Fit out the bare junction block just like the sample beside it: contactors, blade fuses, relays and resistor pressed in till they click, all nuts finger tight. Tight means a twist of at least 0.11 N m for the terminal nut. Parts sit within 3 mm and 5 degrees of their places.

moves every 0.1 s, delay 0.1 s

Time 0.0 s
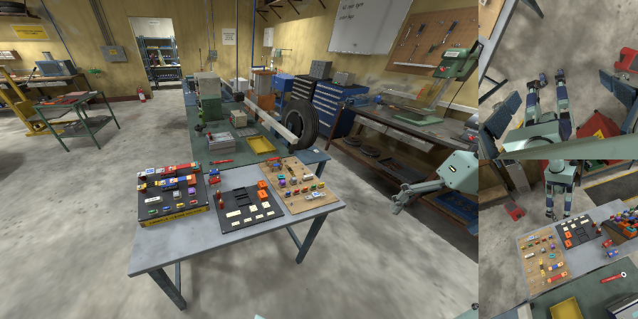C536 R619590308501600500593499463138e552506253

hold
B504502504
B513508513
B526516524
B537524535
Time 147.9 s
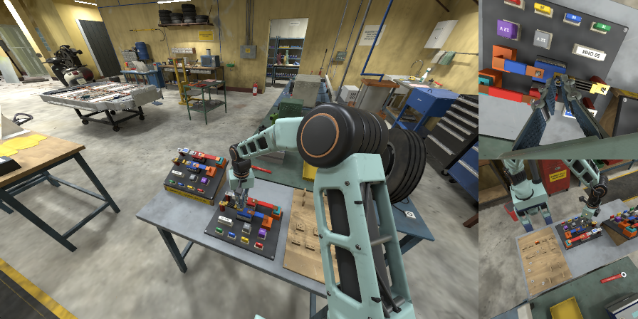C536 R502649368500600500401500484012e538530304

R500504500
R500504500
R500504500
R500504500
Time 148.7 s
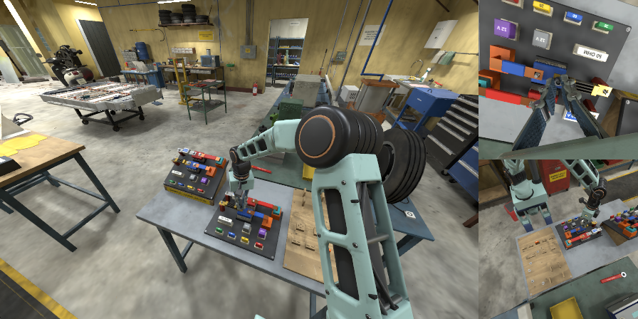C536 R502651368500600500401500488012e538532305

R500501500501553500500
R500501500500554500500e481496494
R500501500500555499500
R500501500500554499500
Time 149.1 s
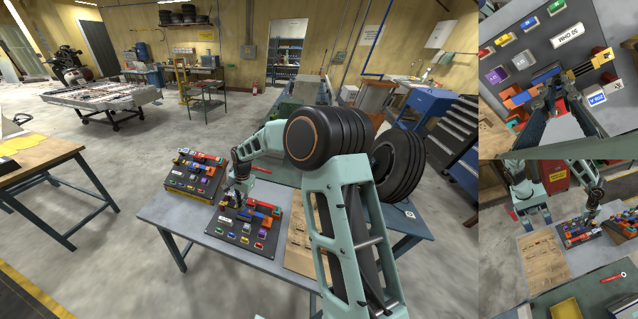C536 R502651368500600501430499571012e529530302

R500501500500554500500
R500501500500554500500
R500501500500554499500
R500501500499555500500
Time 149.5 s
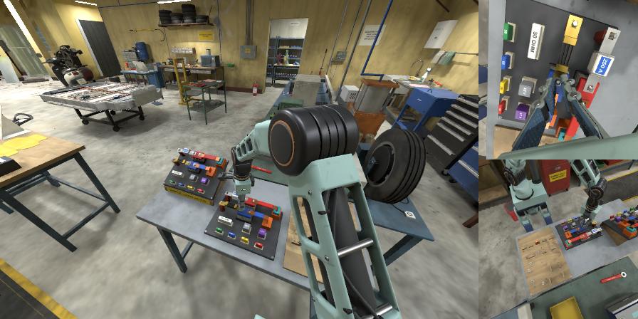C536 R502651368500600501494499600012e525529300

R500501500500554500500e482502495
R500501500500554500500
R500501500500554500500
R500501500499554500500
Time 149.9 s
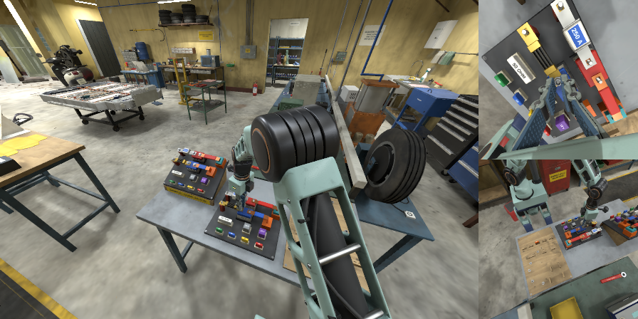C536 R503651368499600501569500572012e518529298

R499501500499554499500
R499501500500554499500e480504495
R500501500500554500500
R500501500500554500500
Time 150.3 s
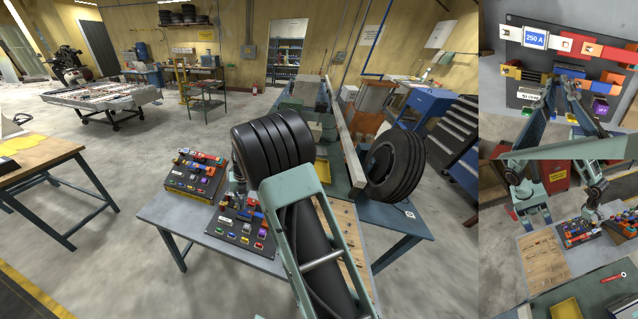C536 R502652367500600500600500499012e511531296

R499501500500554500500
R499501500500554500500e481507494
R499501500500554500500
R499501500500554499500
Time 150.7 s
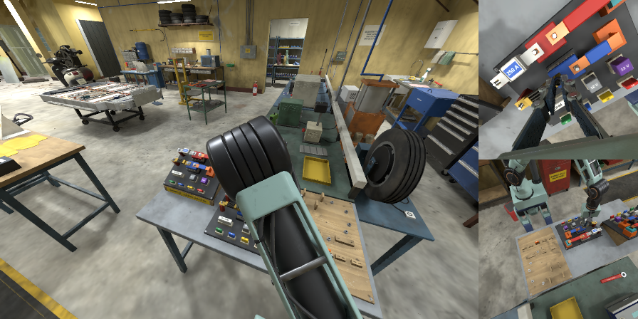C536 R502652367500600500559500419012e502534294

R499501500500554499500
R500501500500554500500
R500501500500555500500
R499501500500554500500e480512496
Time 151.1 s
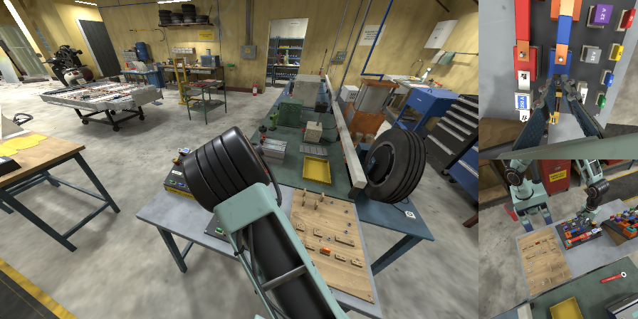C536 R502652367500600500491500400012e496537292

R499501500500554500500
R499501500500551499500
R499500500500531499500
R499500500500511500500
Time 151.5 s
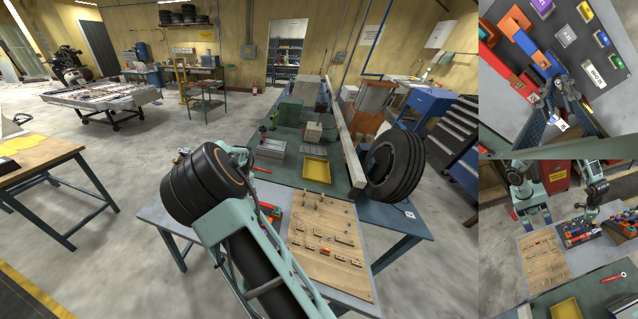C536 R502652367500600500425500434012e489542290

hold
hold
R499500500500499500510
R500500500500499500505
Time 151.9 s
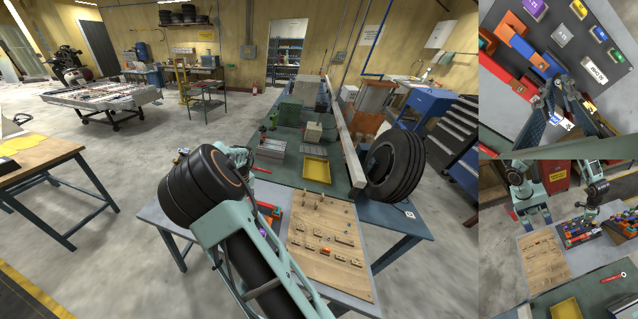C536 R502652367500600500422500437014e488542290

R500500500
hold
R500499500500488500500
R500497501500466500500
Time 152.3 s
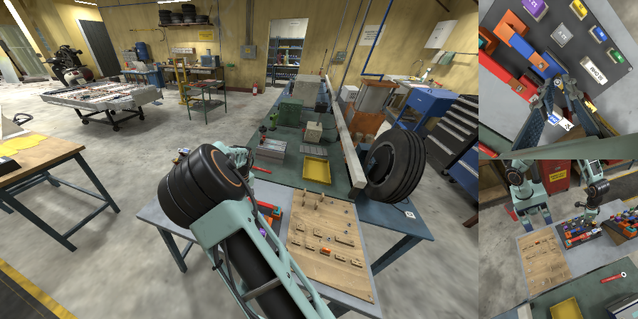C536 R502652367500600500424500435017e488542290

R500496501500450500506
R500498500500445500500e516490503
R500499499500445500500
R499500499500444500500
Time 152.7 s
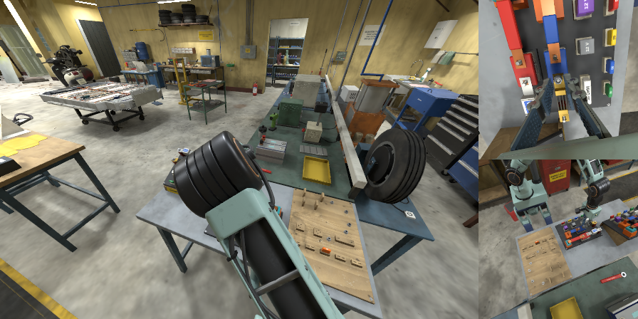C536 R502651367500600500488500401023e494537291

R500500499500445500500
R500500499499445500500
R500500499500445500500e515493504
R501500499500445500500
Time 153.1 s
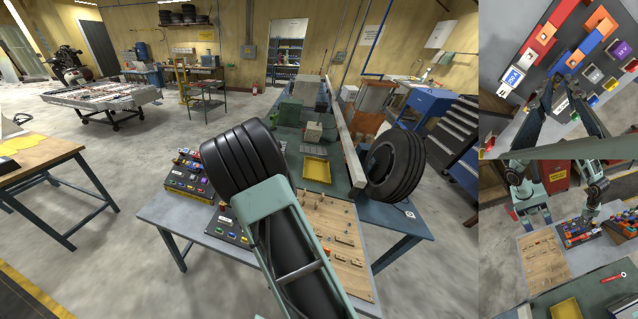C536 R502651367500600500565500424023e502533293

R501500498500445500500
R502500499500445500500
R502500499499445500500
R502500500499445500500e515497505
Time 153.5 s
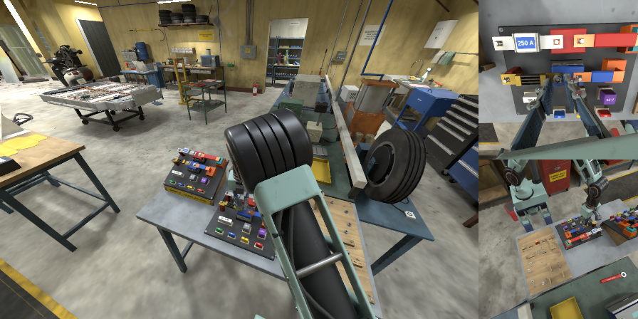C536 R502651367500600500600500509023e511530295

R502500500500445500500
R501500500500445501500
R502500501500444500500
R502502502500445500500
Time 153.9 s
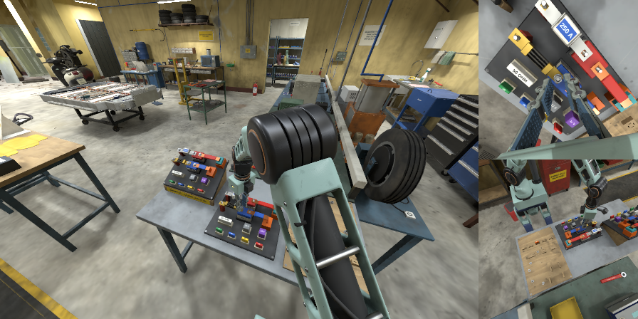C536 R503651367500600501568500573023e516529297

R501504502500445500500
R501504502500445500500e513502507
R501503502500457500500e509502505
R500501501500480500500
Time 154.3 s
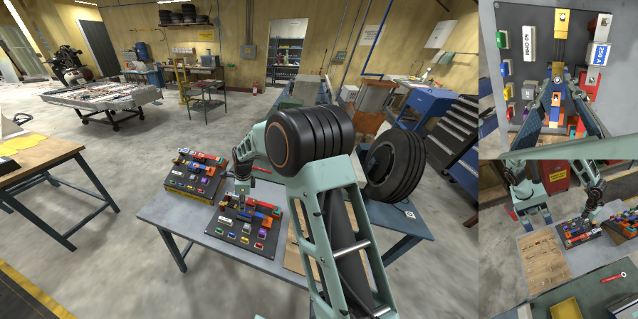C536 R504652368500600501493499600023e523529300

R500500500500495500477
R500500500
hold
hold
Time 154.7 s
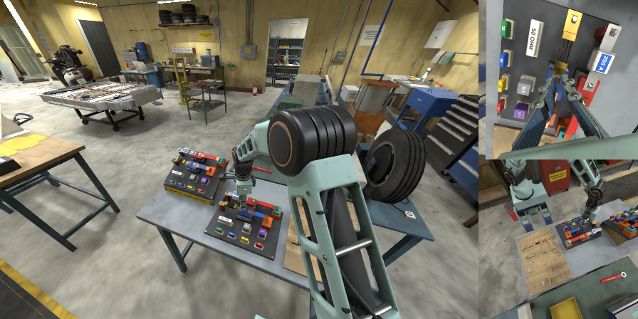C536 R504652368500600501483499599013e524530300

hold
hold
R500500499500513500500
R500500498500535500500
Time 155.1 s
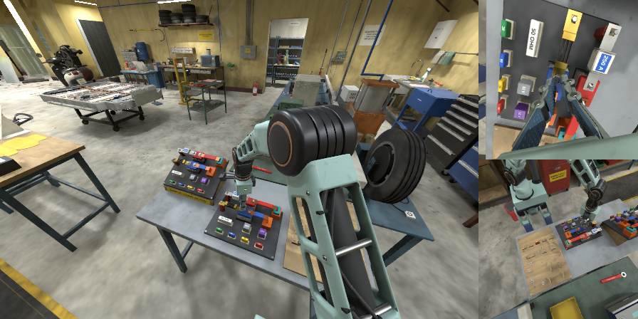C536 R504652368500600501486499599012e524530300

R500500498500550500500
R499500497500555500500
R499500498500554500500
R498500498500555500500e481502494
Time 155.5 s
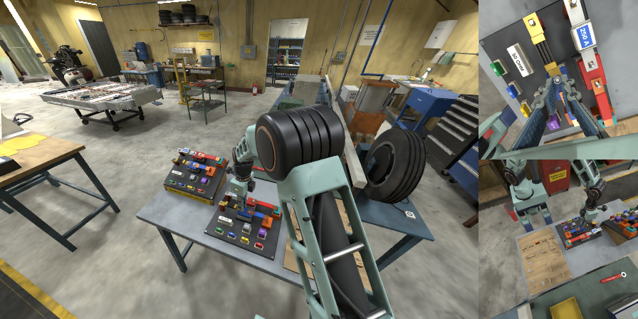C536 R503652367500600501564500577012e518529298

R498500498500555500500
R497500499500556500500
R497500499500556500500
R497500500500556500500
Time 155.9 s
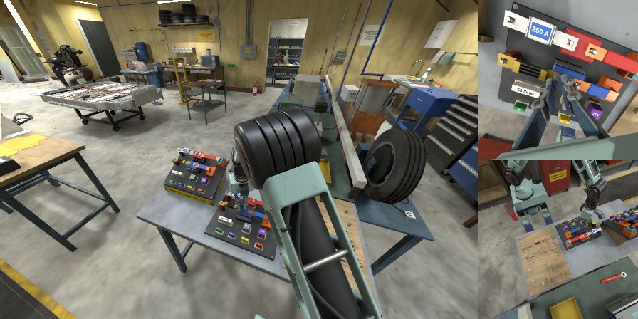C536 R503652366500600500599500513012e512530296

R497500500500543500510e484505496
R499500500500520500505
hold
hold
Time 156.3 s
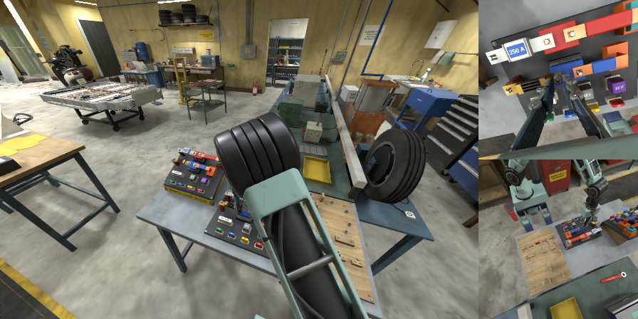C536 R502652366500600500593500464017e506532294

R501499500500487500500
R502495499500465500500
R503494500500449500506
R503497501500445500500
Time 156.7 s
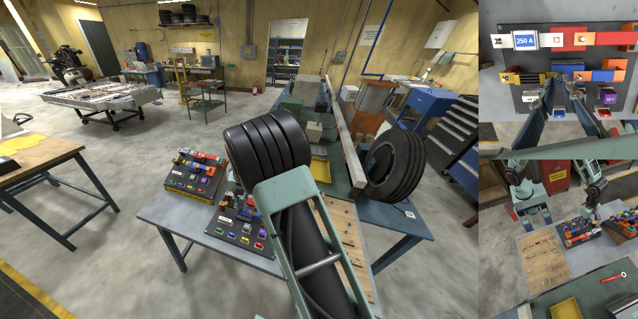C536 R502651366500600500600500498017e509531294

R502500501500445500500e515497505
R502500501500444500500
R502501502500444500500
R502502503500445500500
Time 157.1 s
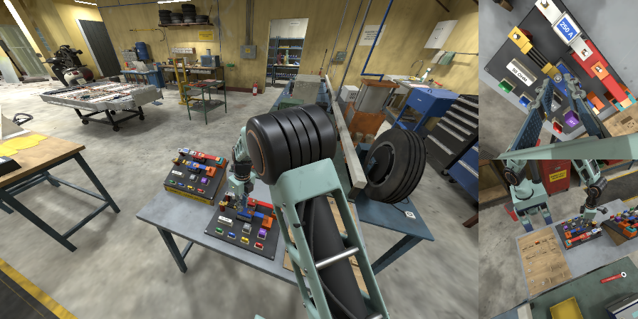C536 R503651367500600501560499580023e518529297

R501504503500445500500
R501504502500445500500
R500503502500457500500e510502506
R500501501500479500500
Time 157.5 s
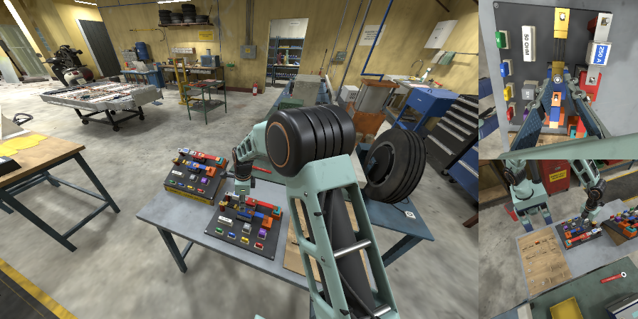C536 R504652368500600501494499600023e523529300

R499500500500495500477
R500500500
hold
hold
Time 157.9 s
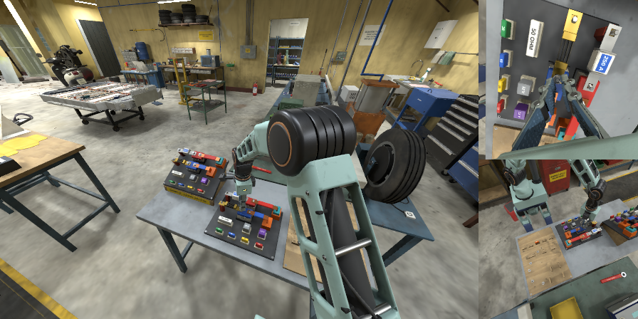C536 R504652368500600501483499599013e524530300

hold
hold
R500500499500513500500
R500500498500535500500
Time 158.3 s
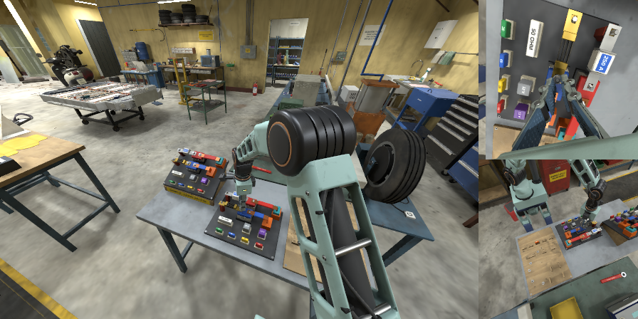C536 R504652368500600501491499600012e524530300

R500500498500550500500
R500500497500554500500
R499500497500555500500e481501493
R498500498500555500500
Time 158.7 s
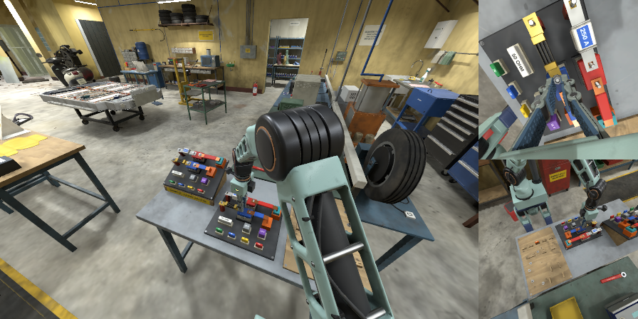C536 R503653367500600501556499583012e519529298

R498500498500556500500
R498500498500555500500
R497500499500555500500
R497500500500555500500e480506495
